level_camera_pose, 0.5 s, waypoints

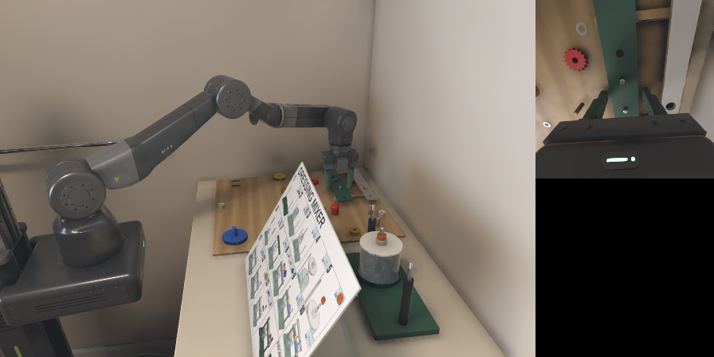R 204 607 1145, 0 100 0, 100 0 9, 63. Base. Camera 632, -2 44 90, 100 5 0
R551652536500600500600500509063 B500500500

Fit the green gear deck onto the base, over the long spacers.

R551652536500600500599500510038
